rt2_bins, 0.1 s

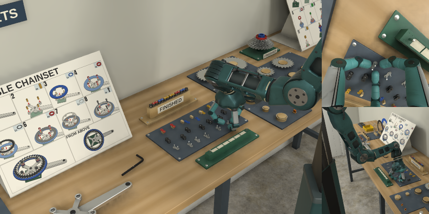R 331 261 -2, 0 0 -100, -74 68 0, 23, tips 0 -19 136, 17 10 136, -17 10 136. Base. Camera -808 364 843, 82 9 -56, 9 -100 -3

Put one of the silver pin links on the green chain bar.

0 128 128 128 128 128 128 231 128 128 128 128 128 128 128 128 128 128 128 128
